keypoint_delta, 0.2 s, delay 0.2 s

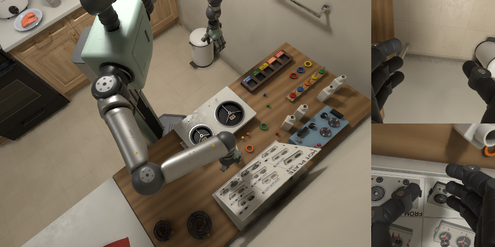R 76 1020 234, 13 99 -3, 62 -6 79, 31, tips 0 -25 145, 23 24 146, 0 23 146, -23 24 147. L 36 1019 945, 0 100 0, -65 0 76, 73, tips 0 46 145, 23 -45 147, 0 -45 147, -23 -45 147. Base. Camera 1204, -12 91 40, 99 13 0

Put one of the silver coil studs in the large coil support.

R500500500502500503497500496t500500500i500499500m500500500r500500500 L500500499497500504503500497t500500499i500500500m500500500r500500500 B541528501
